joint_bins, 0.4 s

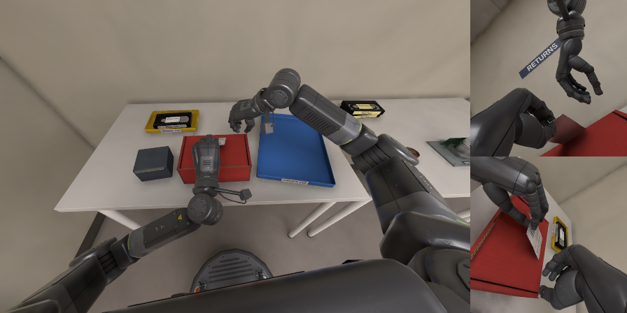R joints 67 38 -54 107 66 -74 -14, 508 -107 169, 28 -12 -95, 40 92 0, 15, tips 15 32 124, 21 63 126, 4 62 125, -13 62 122, -28 62 109. L joints 29 20 -68 123 -57 -72 70, 451 -1 166, 88 -8 -47, -47 5 -88, 0, tips 15 -40 123, 21 -51 125, 4 -51 125, -12 -46 120, -28 -49 109. Torso joints 314. Base. Head -9 49. Camera 81 -13 550, 62 -10 -78, -15 -99 0

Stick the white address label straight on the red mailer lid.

131 105 119 118 112 127 139 43 128 128 128 128 128 128 128 128 128 128 128 128 128 128 128 115 132 122 123 110 131 142 0 127 129 129 128 128 128 128 129 128 128 128 128 128 128 128 128 128 128 128 128 128
